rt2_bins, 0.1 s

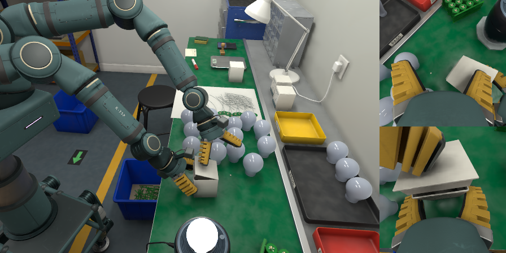R 646 207 801, 66 25 -71, 36 -93 0, 70. L 721 265 879, 60 -33 -73, -62 -77 -17, 87. Camera 805 -264 1430, -27 72 -64, 93 36 2

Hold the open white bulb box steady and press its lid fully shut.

0 128 128 128 128 128 128 61 127 126 123 128 129 126 1
